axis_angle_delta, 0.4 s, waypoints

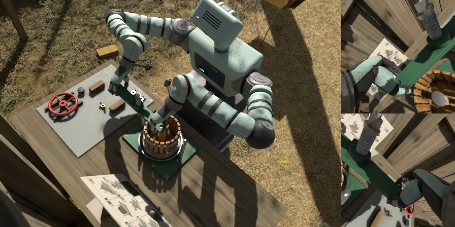R 546 -145 249, 1 0 -100, 100 2 1, 34, tips 13 13 104, 18 60 105, 4 61 105. L 542 83 247, 2 0 -100, -100 -2 -2, 34, tips 14 -6 105, 18 -53 106, 5 -53 106. Base. Camera 870 415 1042, -43 -36 -83, -73 68 8

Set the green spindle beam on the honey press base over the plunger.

right position: -4.9 9.3 0.5; rotation: 0.11 -0.31 -0.94 0.8; gripper: 1.9; thumb: 0.6 3.2 -1.0; index: -0.1 -1.8 -0.6; middle: 0.0 -1.2 -0.5
left position: -4.7 9.3 0.5; rotation: 0.01 0.79 -0.62 0.9; gripper: 1.9; thumb: 0.2 -3.4 -0.7; index: -0.1 2.0 -0.8; middle: 0.0 1.1 -0.4
base: 0.0 0.0 0.0
